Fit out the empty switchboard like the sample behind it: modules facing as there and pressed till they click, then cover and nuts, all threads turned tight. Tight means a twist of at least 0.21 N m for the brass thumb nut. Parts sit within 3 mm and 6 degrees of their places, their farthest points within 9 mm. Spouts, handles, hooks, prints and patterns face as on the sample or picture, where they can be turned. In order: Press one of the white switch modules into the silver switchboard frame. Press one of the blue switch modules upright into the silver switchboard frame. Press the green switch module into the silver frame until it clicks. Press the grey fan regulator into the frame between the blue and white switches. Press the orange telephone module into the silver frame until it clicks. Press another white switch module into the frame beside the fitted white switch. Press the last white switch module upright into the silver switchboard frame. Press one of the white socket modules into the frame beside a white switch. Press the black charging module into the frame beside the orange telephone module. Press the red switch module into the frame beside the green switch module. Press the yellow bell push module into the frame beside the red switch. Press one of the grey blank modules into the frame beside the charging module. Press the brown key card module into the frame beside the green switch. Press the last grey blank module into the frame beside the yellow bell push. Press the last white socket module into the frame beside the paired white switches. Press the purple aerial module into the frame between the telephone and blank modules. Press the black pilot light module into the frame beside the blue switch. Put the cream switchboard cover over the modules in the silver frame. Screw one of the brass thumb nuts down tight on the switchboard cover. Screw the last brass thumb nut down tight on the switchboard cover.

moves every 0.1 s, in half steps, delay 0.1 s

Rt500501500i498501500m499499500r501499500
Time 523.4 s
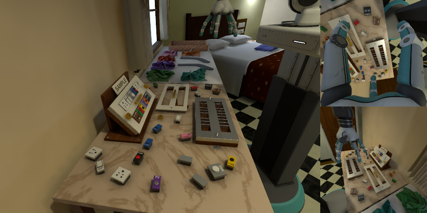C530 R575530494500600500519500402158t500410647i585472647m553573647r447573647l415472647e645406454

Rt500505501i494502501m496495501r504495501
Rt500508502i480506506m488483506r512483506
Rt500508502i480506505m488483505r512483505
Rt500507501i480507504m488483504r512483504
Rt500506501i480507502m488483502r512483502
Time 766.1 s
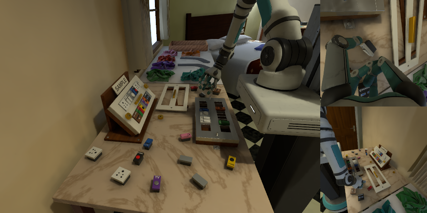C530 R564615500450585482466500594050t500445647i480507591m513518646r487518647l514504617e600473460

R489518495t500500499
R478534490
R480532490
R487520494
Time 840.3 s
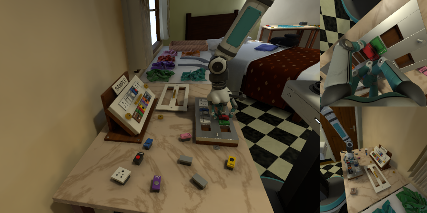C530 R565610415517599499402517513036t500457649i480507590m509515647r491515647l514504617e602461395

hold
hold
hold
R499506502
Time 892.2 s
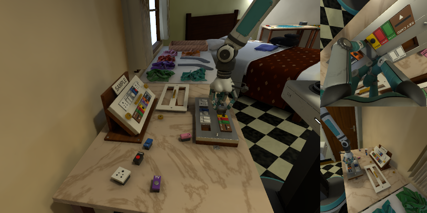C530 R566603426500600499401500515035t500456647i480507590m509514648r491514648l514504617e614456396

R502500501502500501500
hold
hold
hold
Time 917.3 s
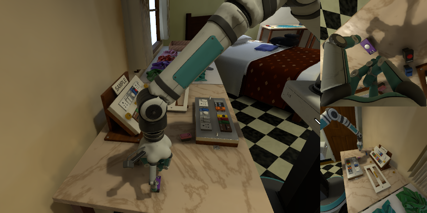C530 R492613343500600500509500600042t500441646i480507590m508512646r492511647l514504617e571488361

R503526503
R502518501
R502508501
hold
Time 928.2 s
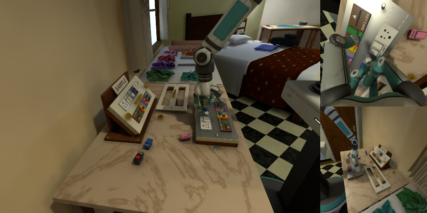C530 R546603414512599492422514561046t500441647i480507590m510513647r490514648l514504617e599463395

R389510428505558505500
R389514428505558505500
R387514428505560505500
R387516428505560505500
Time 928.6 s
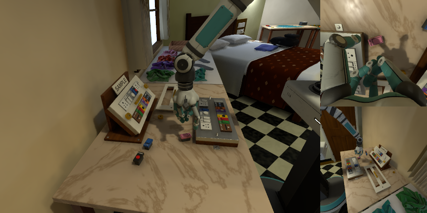C530 R520605398505600492456509590046t500441647i480507590m510513647r490514648l514504617e587470389

R389516428505558504500
R388516430506558502500
R390516431508558502500
R401516438506552502500
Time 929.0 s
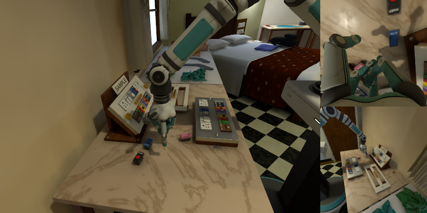C530 R495609382501600496500504600046t500441647i480507590m510513647r490514648l514504617e574482381

R419514449504542501500
R447510467503528503500
R474506482501516502500
R491500495
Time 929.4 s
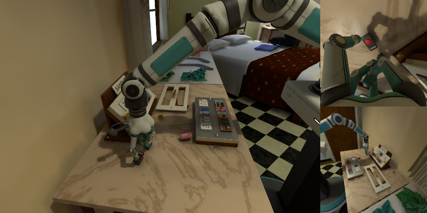C530 R477613371501600500532500595046t500441647i480507590m510513647r490514648l514504617e564497374

hold
R501498502
hold
R502500501l502501496
R501514502
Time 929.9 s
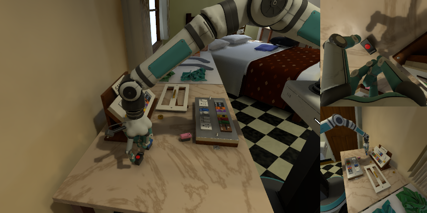C530 R475613370500600500534500594046t500441647i480507590m510513647r490514648l514504617e563498374

R503526503
R503526503
R501518502
R501508502
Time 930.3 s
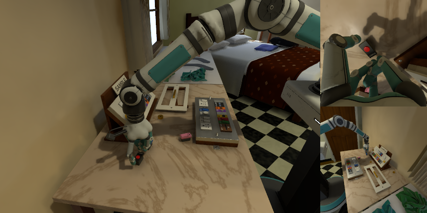C530 R475618370500600500534500594046t500441647i480507590m510513647r490514648l514504617e562501374

hold
hold
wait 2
R504498501
R506498500
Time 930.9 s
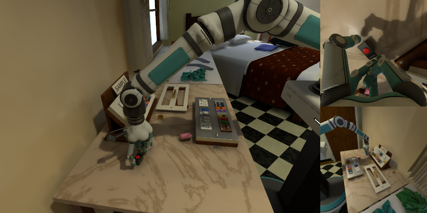C530 R475619370500600500534500594046t500441647i480507590m510513647r490514648l514504617e562502374

hold
hold
R502498501500502500500
hold
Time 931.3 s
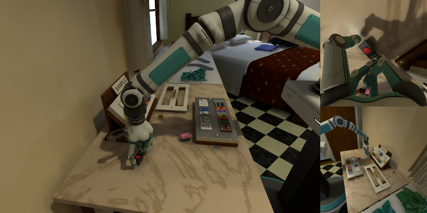C530 R476619370500600500535500594046t500441647i480507590m510513647r490514648l514504617e562501374

hold
Rt500507500m498498500r502498499
hold
Rt500507500
Rt500506500
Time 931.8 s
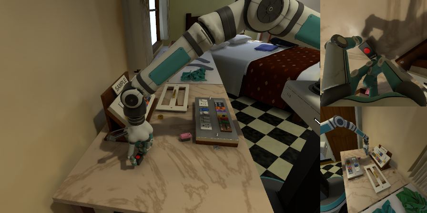C530 R476619370500600500535500594041t500446647i480507590m509512647r491513647l514504617e562501374

Rt500506500
Rt500506500r500499500
Rt500507499m501501500
Rm501501500
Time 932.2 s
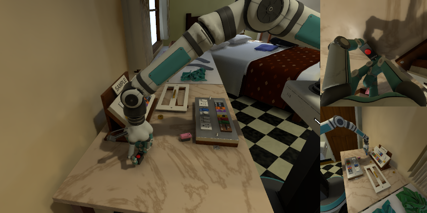C530 R476619370500600500535500594036t500451647i480507590m508512647r492512647l514504617e562501374

R503498503t500507499r501498499
Rr500497499
Rt500507499m501498499r500496498
Rm501496499r500495498
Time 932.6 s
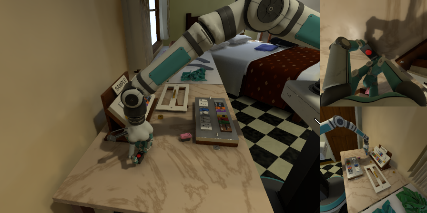C530 R476619370500600500535500594036t500454647i480507590m509514648r492513648l514504617e562501374

R501494502t500510498m500494498r500493497l503501496
R505480505500496500500t500514497m499492497r500492497
R511462511500492500500m498491496r500490496
R531434529499480502500t500514496
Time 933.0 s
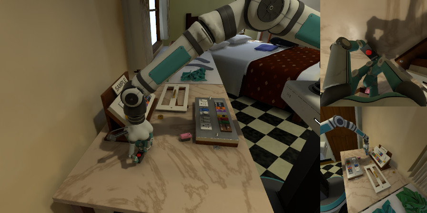C530 R476617370500600500534500594035t500455647i480507590m509513648r492513647l514504617e563500374

R552416552499464502500t500515496
R575426574500450500500m499490496r500490496
R589450591501440498500
R594474596501434498500
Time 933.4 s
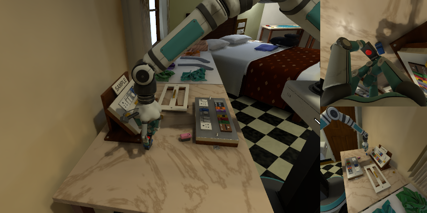C530 R487602381499600500509500600035t500455647i480507590m509513647r491513647l514504617e573483379

R594492598501432498500
R596500598501432498500
R596500597501432498500
R596498597501432498500
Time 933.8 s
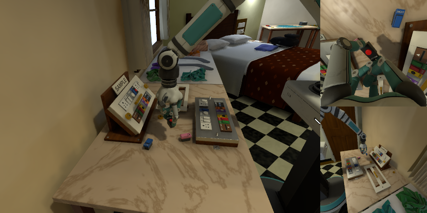C530 R508599402499600500459500591035t500455647i480507590m509513647r491513647l514504617e585471388

R596498597500432500500
R596498597502432501500
R594500596502432499500
R589504591501436498500
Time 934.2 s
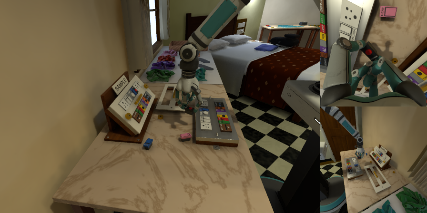C530 R529599424499600500419499558035t500455647i480507590m509513647r491513647l514504617e596465397

R580510580501444498500
R557516557502460499500
R534520536502474501500
R516514517
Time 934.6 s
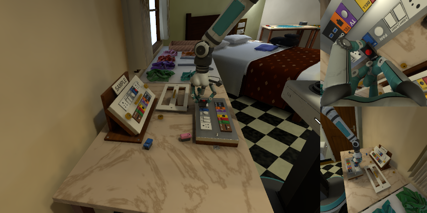C530 R546602441499600500402500521035t500455647i480507590m509513647r491513647l514504617e603463404

hold
R500498500502500499500
hold
R502498499500500500500
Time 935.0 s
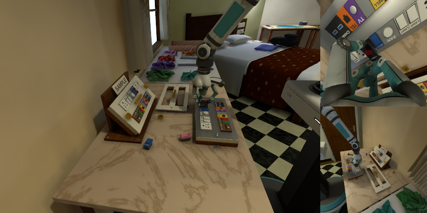C530 R547604443500600500401500516035t500455647i480507590m509513647r491513647l514504617e603464405

R502498499
hold
hold
hold
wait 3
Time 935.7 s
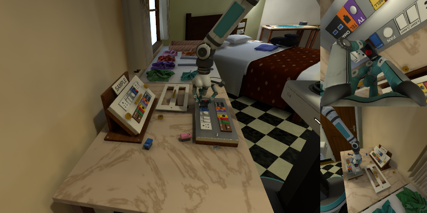C530 R547604443500600500401500516035t500455647i480507590m509513647r491513647l514504617e603464405

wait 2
R502516501
R504532501
R504528501
R504516501
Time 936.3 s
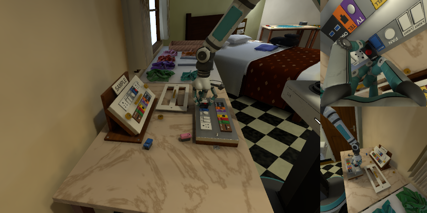C530 R548608443500600500401500516035t500455647i480507590m509513647r491513647l514504617e601465407

R502510501500500500500
R502510499
R502510499
R502512501
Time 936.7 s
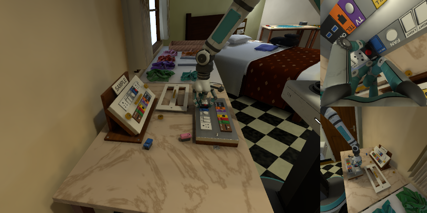C530 R548610443500600500401500516034t500455647i480507590m508512647r491512647l514504617e599467408

hold
R502508499
hold
hold
